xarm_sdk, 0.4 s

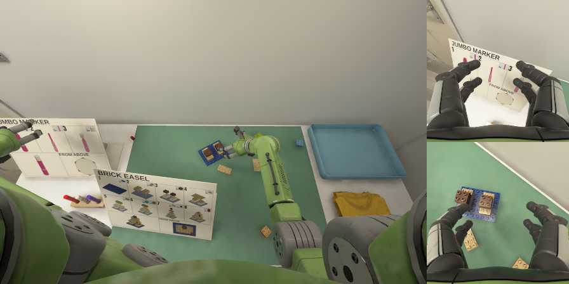R 537 -81 92, 48 41 -77, 67 -74 3, 101, tips 18 -59 147, 18 58 147, -18 58 147, -18 -59 147. L 436 621 356, 77 28 -57, 34 -94 0, 62, tips 18 39 147, 18 -39 147, -18 -39 147, -18 39 147. Base. Head 0 60. Camera 98 2 873, 50 0 -87, 0 -100 0
right.set_servo_cartesian([536.7, -81.2, 92.3, 177.7, -39.2, 43.8])
right.set_gripper_position(681)
right.move_thumb(18.2, -58.7, 147.1)
right.move_index(18.4, 58.3, 147.0)
right.move_middle(-18.4, 58.3, 146.9)
right.move_ring(-18.4, -58.6, 147.0)
left.set_servo_cartesian([436.2, 621.0, 355.9, -179.8, -55.0, 19.7])
left.set_gripper_position(416)
left.move_thumb(18.4, 39.1, 146.9)
left.move_index(18.4, -38.6, 146.9)
left.move_middle(-18.4, -38.6, 146.9)
left.move_ring(-18.4, 38.6, 146.9)
base.move(0.0, 0.0, 0.0)
head.move(0.1, 60.0)

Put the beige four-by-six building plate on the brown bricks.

right.set_servo_cartesian([548.8, -124.7, 85.4, 178.2, -27.6, 57.5])
right.set_gripper_position(500)
right.move_thumb(18.3, -48.4, 146.1)
right.move_index(18.4, 40.1, 141.0)
right.move_middle(-18.4, 40.1, 140.9)
right.move_ring(-18.4, -40.4, 142.0)
left.set_servo_cartesian([436.4, 620.9, 355.8, -179.6, -55.0, 19.6])
left.set_gripper_position(418)
left.move_thumb(18.4, 39.6, 146.5)
left.move_index(18.4, -38.8, 146.9)
left.move_middle(-18.4, -38.8, 146.9)
left.move_ring(-18.4, 38.8, 146.9)
